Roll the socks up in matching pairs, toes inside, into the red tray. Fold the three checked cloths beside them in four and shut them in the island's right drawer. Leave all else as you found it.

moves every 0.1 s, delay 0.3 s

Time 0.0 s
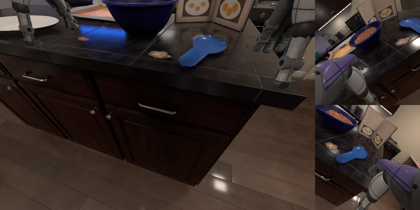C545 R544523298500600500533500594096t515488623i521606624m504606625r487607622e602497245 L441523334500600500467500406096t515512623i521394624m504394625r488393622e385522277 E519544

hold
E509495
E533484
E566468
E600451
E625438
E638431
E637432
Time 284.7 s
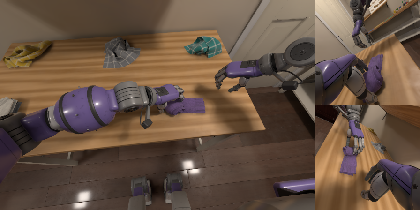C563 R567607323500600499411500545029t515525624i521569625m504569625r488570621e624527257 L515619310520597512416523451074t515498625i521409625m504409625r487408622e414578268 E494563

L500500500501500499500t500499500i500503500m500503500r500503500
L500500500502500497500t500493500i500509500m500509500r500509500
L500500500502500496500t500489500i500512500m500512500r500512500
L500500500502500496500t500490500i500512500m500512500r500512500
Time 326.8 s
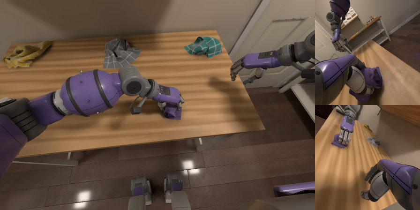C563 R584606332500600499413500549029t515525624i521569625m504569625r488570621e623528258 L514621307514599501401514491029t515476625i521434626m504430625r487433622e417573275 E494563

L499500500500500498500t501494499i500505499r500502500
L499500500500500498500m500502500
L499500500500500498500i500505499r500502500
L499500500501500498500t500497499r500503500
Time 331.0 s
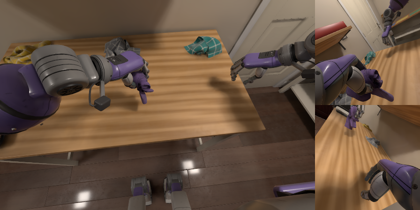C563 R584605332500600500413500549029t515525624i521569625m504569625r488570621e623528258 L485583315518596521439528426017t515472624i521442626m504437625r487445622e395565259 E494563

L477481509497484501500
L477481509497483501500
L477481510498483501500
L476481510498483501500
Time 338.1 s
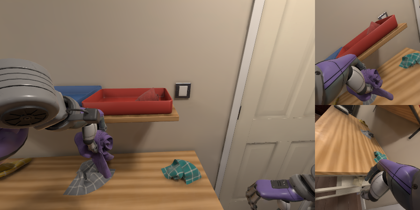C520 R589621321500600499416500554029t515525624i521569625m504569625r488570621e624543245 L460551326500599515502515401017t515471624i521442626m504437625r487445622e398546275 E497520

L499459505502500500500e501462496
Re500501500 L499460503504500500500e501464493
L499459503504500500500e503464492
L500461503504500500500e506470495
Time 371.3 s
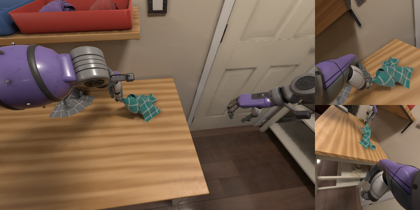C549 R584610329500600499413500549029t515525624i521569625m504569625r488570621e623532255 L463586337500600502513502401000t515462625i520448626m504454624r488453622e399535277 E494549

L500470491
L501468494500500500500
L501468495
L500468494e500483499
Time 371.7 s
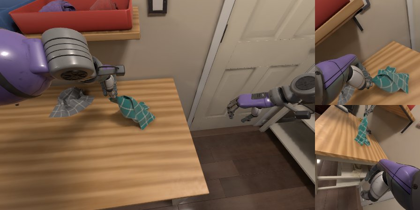C549 R584610329500600499413500549029t515525624i521569625m504569625r488570621e623532255 L462575331500600502510502401000t515462625i520448626m504454623r488453622e396530274 E494549

L501470494e500483499
L501481496e502487500
Le501494500
hold
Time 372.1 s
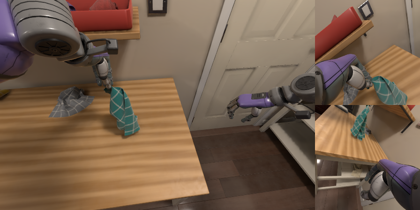C549 R584610329500600499413500549029t515525624i521569625m504569625r488570621e623532255 L463562328500600502510502401000t515462625i520448626m504454623r488453622e396524273 E494549

hold
hold
hold
hold
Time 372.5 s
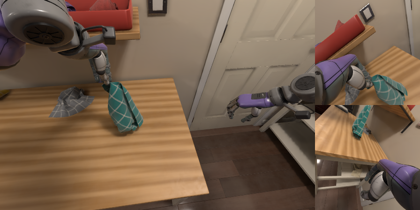C549 R584610329500600499413500549029t515525624i521569625m504569625r488570621e623532255 L463560328500600502510502401000t515462625i520448626m504454623r488453622e396522273 E494549

hold
hold
hold
hold
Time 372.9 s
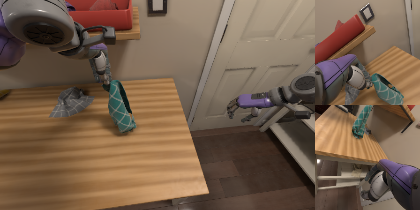C549 R584610329500600499413500549029t515525624i521569625m504569625r488570621e623532255 L463560328500600502510502401000t515462625i520448626m504454623r488453622e396522273 E494549

hold
hold
hold
hold
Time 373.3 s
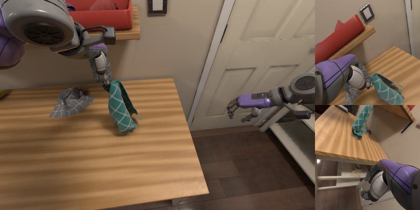C549 R584610329500600499413500549029t515525624i521569625m504569625r488570621e623532255 L463560328500600502510502401000t515462625i520448626m504454623r488453622e396522273 E494549

hold
hold
hold
hold
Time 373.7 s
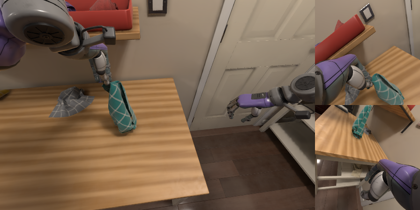C549 R584610329500600499413500549029t515525624i521569625m504569625r488570621e623532255 L463560328500600502510502401000t515462625i520448626m504454623r488453622e396522273 E494549

hold
hold
hold
hold
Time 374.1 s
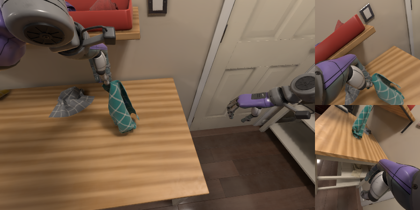C549 R584610329500600499413500549029t515525624i521569625m504569625r488570621e623532255 L463560328500600502510502401000t515462625i520448626m504454623r488453622e396522273 E494549

hold
hold
hold
hold
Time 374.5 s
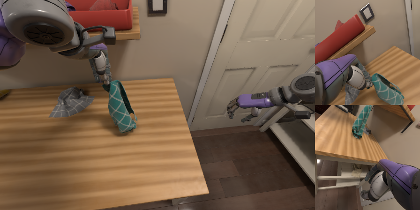C549 R584610329500600499413500549029t515525624i521569625m504569625r488570621e623532255 L463560328500600502510502401000t515462625i520448626m504454623r488453622e396522273 E494549

hold
hold
hold
hold
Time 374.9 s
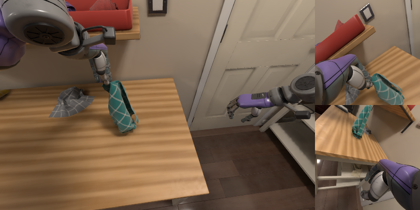C549 R584610329500600499413500549029t515525624i521569625m504569625r488570621e623532255 L463560328500600502510502401000t515462625i520448626m504454623r488453622e396522273 E494549

hold
hold
hold
hold
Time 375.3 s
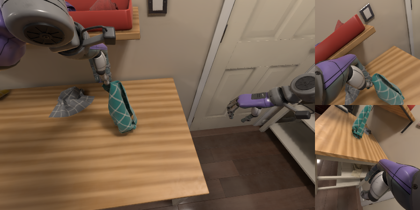C549 R584610329500600499413500549029t515525624i521569625m504569625r488570621e623532255 L463560328500600502510502401000t515462625i520448626m504454623r488453622e396522273 E494549

hold
hold
hold
hold
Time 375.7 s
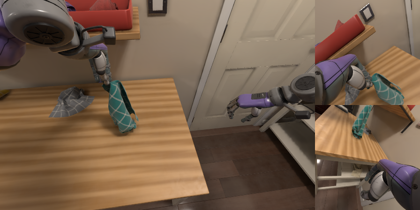C549 R584610329500600499413500549029t515525624i521569625m504569625r488570621e623532255 L463560328500600502510502401000t515462625i520448626m504454623r488453622e396522273 E494549

B499500500
B491502500
B477505501
B467507501
B466507501
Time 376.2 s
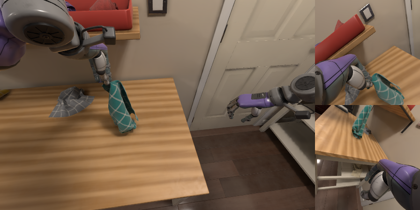C549 R584610329500600499413500549029t515525624i521569625m504569625r488570621e623532254 L463560328500600502510502401000t515462625i520448626m504454623r488453622e396522272 E494549

B478505501
hold
hold
L500502505
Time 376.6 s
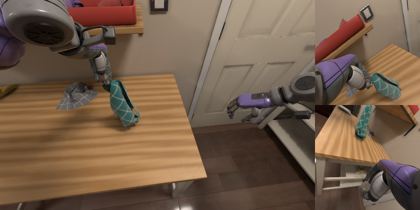C549 R584610330500600500413500549029t515525624i521569625m504569625r488570621e623533257 L463560328500600503510503401000t515462625i520448626m504454623r488453622e396523275 E494549

hold
hold
hold
hold
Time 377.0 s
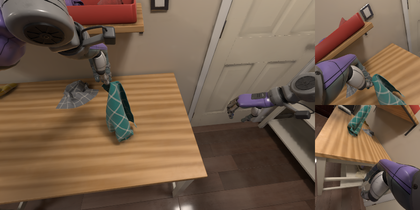C549 R584610329500600499413500549029t515525624i521569625m504569625r488570621e623532255 L463560328500600502510502401000t515462625i520448626m504454623r488453622e396522273 E494549

hold
hold
hold
hold
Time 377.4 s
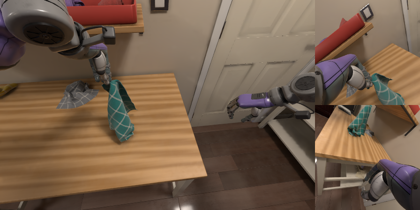C549 R584610329500600499413500549029t515525624i521569625m504569625r488570621e623532255 L463560328500600502510502401000t515462625i520448626m504454623r488453622e396522273 E494549

hold
hold
hold
hold
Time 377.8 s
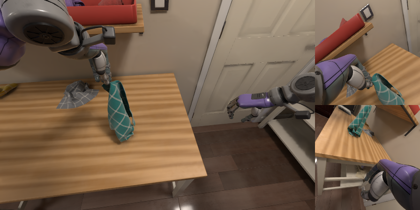C549 R584610329500600499413500549029t515525624i521569625m504569625r488570621e623532255 L463560328500600502510502401000t515462625i520448626m504454623r488453622e396522273 E494549

hold
hold
hold
hold
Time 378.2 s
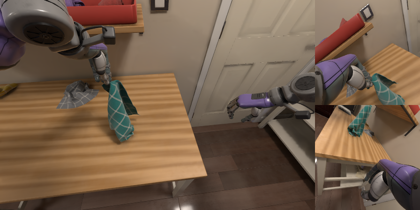C549 R584610329500600499413500549029t515525624i521569625m504569625r488570621e623532255 L463560328500600502510502401000t515462625i520448626m504454623r488453622e396522273 E494549

hold
hold
hold
hold
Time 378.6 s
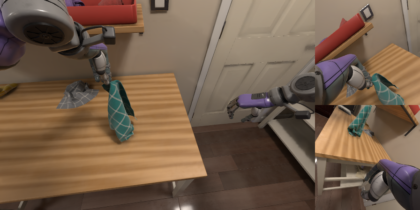C549 R584610329500600499413500549029t515525624i521569625m504569625r488570621e623532255 L463560328500600502510502401000t515462625i520448626m504454623r488453622e396522273 E494549

hold
hold
hold
hold
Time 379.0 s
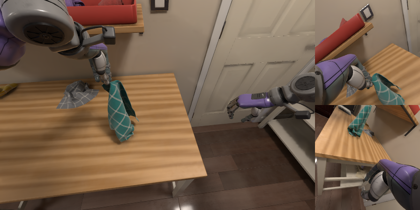C549 R584610329500600499413500549029t515525624i521569625m504569625r488570621e623532255 L463560328500600502510502401000t515462625i520448626m504454623r488453622e396522273 E494549

hold
hold
hold
hold
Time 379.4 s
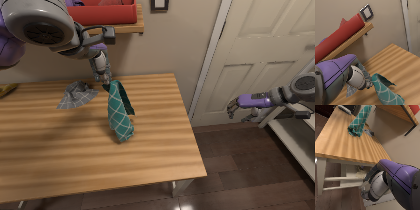C549 R584610329500600499413500549029t515525624i521569625m504569625r488570621e623532255 L463560328500600502510502401000t515462625i520448626m504454623r488453622e396522273 E494549

hold
hold
hold
hold
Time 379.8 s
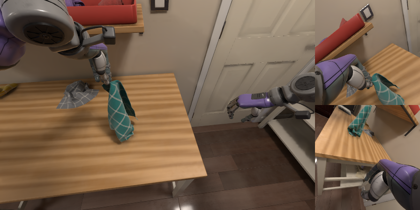C549 R584610329500600499413500549029t515525624i521569625m504569625r488570621e623532255 L463560328500600502510502401000t515462625i520448626m504454623r488453622e396522273 E494549

hold
hold
hold
hold
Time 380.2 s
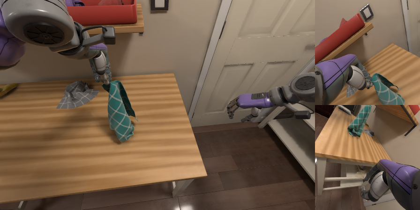C549 R584610329500600499413500549029t515525624i521569625m504569625r488570621e623532255 L463560328500600502510502401000t515462625i520448626m504454623r488453622e396522273 E494549

hold
hold
hold
hold
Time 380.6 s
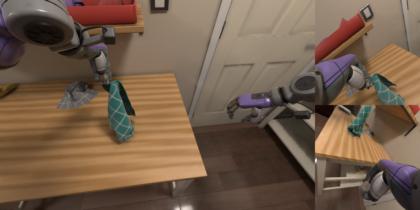C549 R584610329500600499413500549029t515525624i521569625m504569625r488570621e623532255 L463560328500600502510502401000t515462625i520448626m504454623r488453622e396522273 E494549

hold
hold
hold
hold
